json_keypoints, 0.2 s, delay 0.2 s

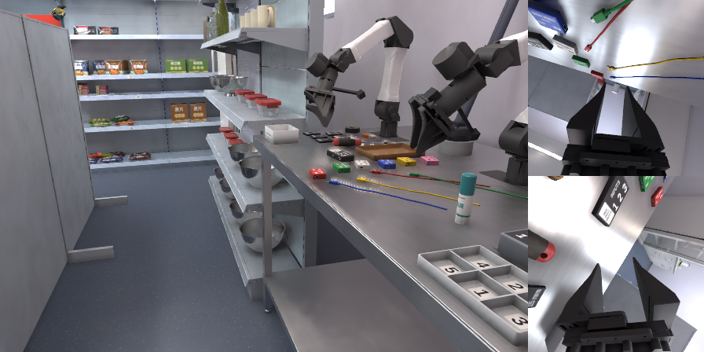R 388 -159 105, 50 49 -71, 33 65 69, 54. L 315 235 92, 65 -27 -71, 19 96 -19, 32. Camera 890 1012 304, -23 -93 -30, -97 24 -1
{"right": {"points": [327.6, -218.1, 190.0, 376.0, -182.9, 79.6, 400.1, -134.7, 130.3]}, "left": {"points": [236.8, 267.3, 176.8, 319.9, 260.3, 86.7, 309.8, 209.9, 96.4]}}

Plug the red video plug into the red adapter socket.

{"right": {"points": [371.1, -166.6, 182.9, 426.8, -126.2, 77.9, 417.2, -67.2, 121.6]}, "left": {"points": [245.4, 247.8, 167.1, 330.5, 229.0, 80.5, 309.9, 181.1, 86.5]}}
